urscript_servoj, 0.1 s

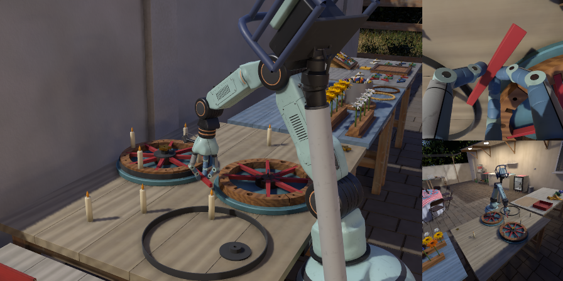R joints 17 14 102 8 51 102, 452 -125 84, 7 4 -100, -56 -83 -7, 11, tips 0 -17 147, 7 9 144, -9 8 143. Torso joints 158. Base. Camera -299 1152 753, 46 -82 -34, -87 -49 1
servoj([0.2992, 0.2404, 1.7761, 0.1439, 0.8867, 1.7872])
rq_move(235)
set_thumb([0.000, -0.017, 0.147])
set_index([0.007, 0.009, 0.144])
set_middle([-0.009, 0.008, 0.143])
set_torso([0.158])
set_base([0.000, 0.000, 0.0000])

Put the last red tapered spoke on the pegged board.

servoj([0.3526, 0.1842, 1.8544, 0.1678, 0.8658, 2.0161])
rq_move(255)
set_thumb([0.000, -0.008, 0.142])
set_index([0.005, 0.001, 0.141])
set_middle([-0.008, 0.002, 0.142])
